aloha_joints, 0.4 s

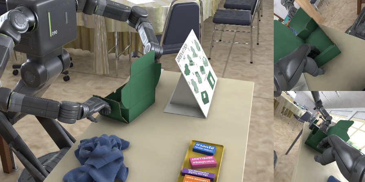R joints 29 60 -50 96 133 -53 -91, 376 -184 62, 5 51 -86, 8 86 51, 29, tips 15 25 125, 21 68 125, 4 69 126, -13 69 121, -28 71 109. L joints 66 42 -88 92 96 -52 -59, 431 118 21, 8 6 -100, 13 99 7, 55, tips 15 -13 124, 21 -86 126, 4 -80 125, -13 -81 122, -28 -83 109. Torso joints 313. Base. Camera 1129 -1319 869, -40 79 -46, 89 45 0
[1.150, 0.731, -1.530, 1.603, 1.681, -0.911, -1.021, 0.58, 0.015, -0.013, 0.124, 0.021, -0.086, 0.126, 0.004, -0.080, 0.125, -0.013, -0.081, 0.122, -0.028, -0.083, 0.109, 0.503, 1.041, -0.868, 1.669, 2.321, -0.931, -1.588, 0.30, 0.015, 0.025, 0.125, 0.021, 0.068, 0.125, 0.004, 0.069, 0.126, -0.013, 0.069, 0.121, -0.028, 0.071, 0.109, 0.313, 0.000, 0.000, 0.000]

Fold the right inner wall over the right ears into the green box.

[1.147, 0.723, -1.545, 1.600, 1.656, -0.907, -1.008, 0.58, 0.015, -0.013, 0.124, 0.022, -0.088, 0.126, 0.004, -0.081, 0.125, -0.013, -0.081, 0.122, -0.028, -0.082, 0.109, 0.589, 0.998, -0.940, 1.752, 2.240, -0.836, -1.449, 0.49, 0.015, 0.017, 0.125, 0.021, 0.076, 0.125, 0.004, 0.081, 0.125, -0.013, 0.077, 0.122, -0.028, 0.079, 0.109, 0.313, 0.000, 0.000, 0.000]
